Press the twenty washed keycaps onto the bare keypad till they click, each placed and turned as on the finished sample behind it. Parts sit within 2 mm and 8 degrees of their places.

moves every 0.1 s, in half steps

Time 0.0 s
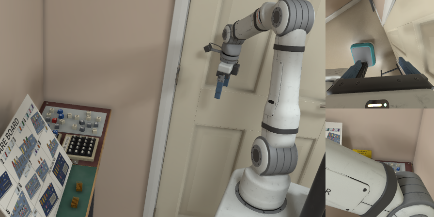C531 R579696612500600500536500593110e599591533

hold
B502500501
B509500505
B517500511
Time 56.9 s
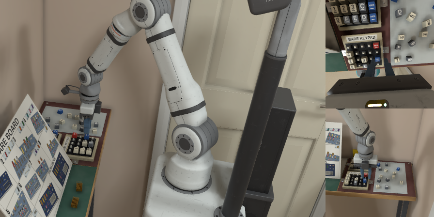C531 R455738586500600500501500600024e501605553

R454500604
R455500602502498501500
R458510596502498501500
R463526589500496500500
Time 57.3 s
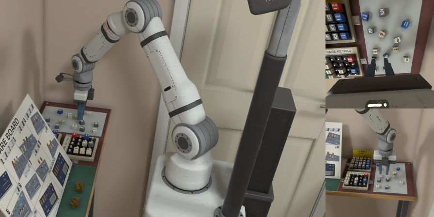C531 R446739608500600500498500600024e495614565

R470532570
R481526547
R490516522
R498506508
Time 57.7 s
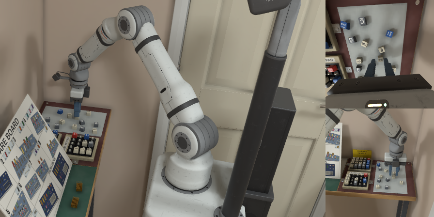C531 R441745619501600499497501600024e491623572

hold
R500498500
hold
hold
R500510500
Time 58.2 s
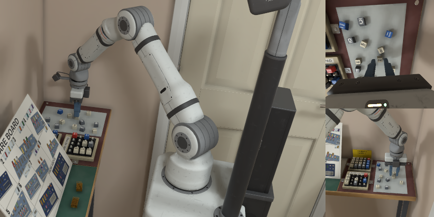C531 R441745619500600500497500600024e491623572

R500522500
R500522500
R500516500
R502508501
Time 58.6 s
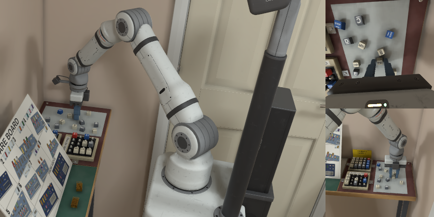C531 R441749619500600500497501600024e490626574

R500504500
hold
R500500500502500501476
hold
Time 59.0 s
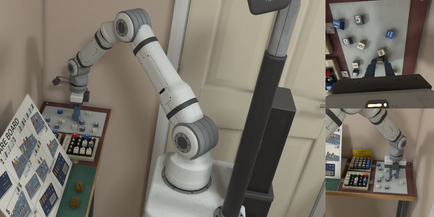C531 R441750620500600500497500600021e490626574

R500500500500500500500
hold
hold
hold
R500482500
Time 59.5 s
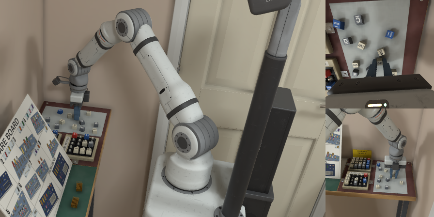C531 R441750619500600500497500600017e490626574

R501462496500502500500
R507450481500514500500
R513450462500532500500
R520466429498560499500
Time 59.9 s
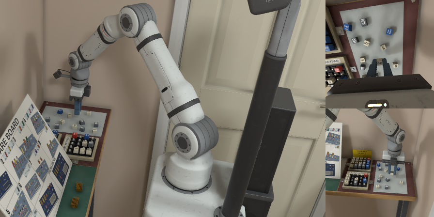C531 R442740616500600500509500600017e493618569

R526486399498582499500
R532498386500594500500
R532500384500596500500
R532500384498596499500
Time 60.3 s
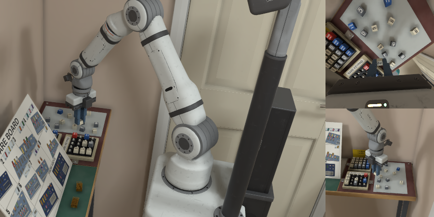C531 R449738592500600501569499572017e497608556

R532500386498596499500
R531500397498588501500
R527502410498576501500
R518506436498556499500
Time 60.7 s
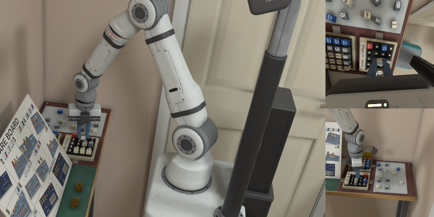C531 R455739569500600500599500515017e501602545

R509510461498536499500
R505508483498518499500
hold
hold
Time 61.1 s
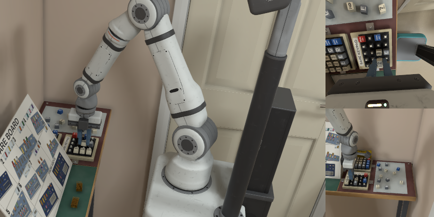C531 R457740564500600500600500498017e500602543

hold
R500510500
R500518500
R500518500
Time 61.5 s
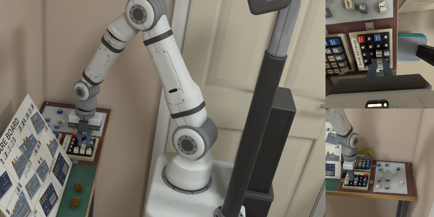C531 R457743564500600500600500498017e499603543

R500514500
R500516500
R500518500
R500514500
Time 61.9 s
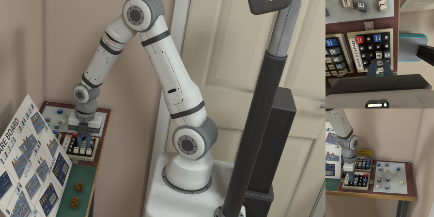C531 R457745564500600500600500498017e497604545

R500516500
R500508500
R500498500
R500496500
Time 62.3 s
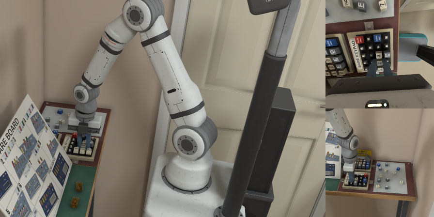C531 R457745564500600500600500498017e497604544

hold
hold
R500496500500500500510
R500496500500500500504
R500488500
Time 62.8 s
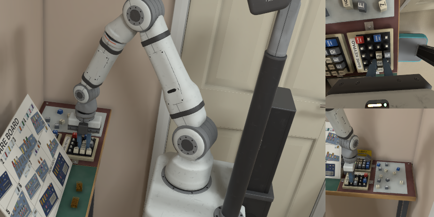C531 R457745564500600500600500498018e497604544

R500472500
R495462509500502500506
R490470522500504500500
R473488551500508500500
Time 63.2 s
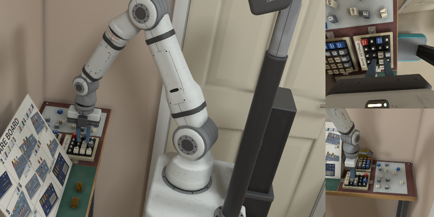C531 R455739568500600500600500496021e500602544

R455496581500514500500
R445498599500518500500
R443500607500518500500
R443500607500516500500
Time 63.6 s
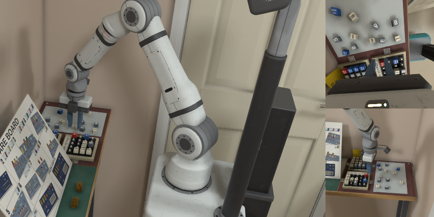C531 R443738590500600499599500484024e495609554

R444500605502516501500
R444500605502518501500
R442500604502518501500
R445510601502516501500
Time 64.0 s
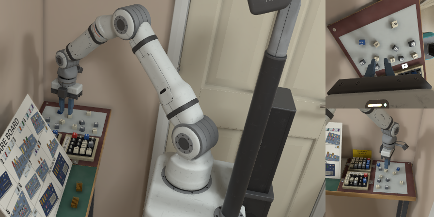C531 R430739613500600500596500471024e488620566

R450526590502514501500
R459532572499512502500
R474528547499508502500
R487516525502504501500
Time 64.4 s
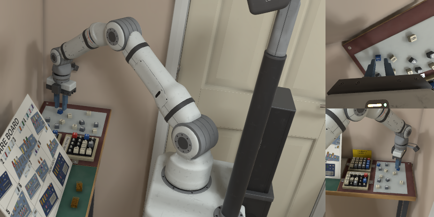C531 R423745626500600499593500463024e483635575

hold
hold
R500500500
R500500500
R500506500
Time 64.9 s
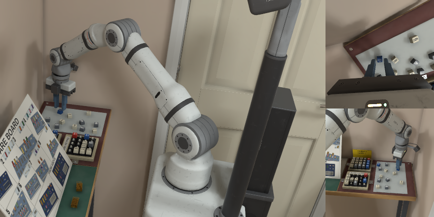C531 R422745627500600500593500463024e482636576

R501516498
R500522500
R500520500
R500512500
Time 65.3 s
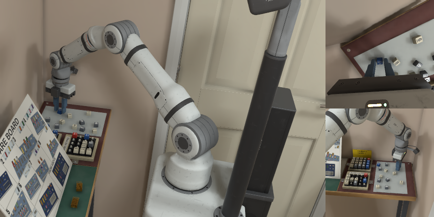C531 R422749627500600500593500463024e481638576

R500506500
R500502500
hold
R500498500500500500476
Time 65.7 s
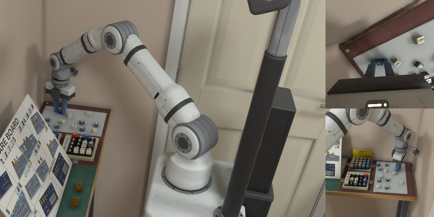C531 R422750627500600500593500463024e481638577

R500498500
hold
hold
hold
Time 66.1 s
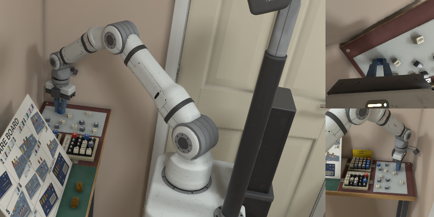C531 R422750627500600500593500463017e481638577

hold
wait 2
R500482500
R503462497500498500500
R512450487500486500500
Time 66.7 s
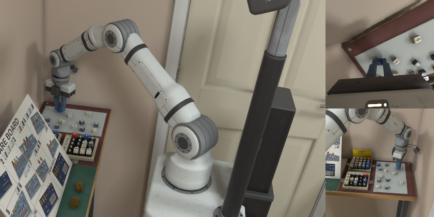C531 R422746627500600500593500464017e482636576

R524452475500468500500
R543466452500442500500
R559484431500418500500
R567494423500408500500
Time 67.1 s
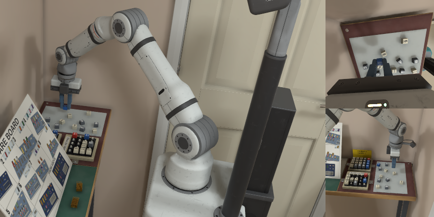C531 R431739617499600500600500505017e488623569

R569498424498406499500
R569500424499406498500
R567500423501406498500
R567500423500406500500
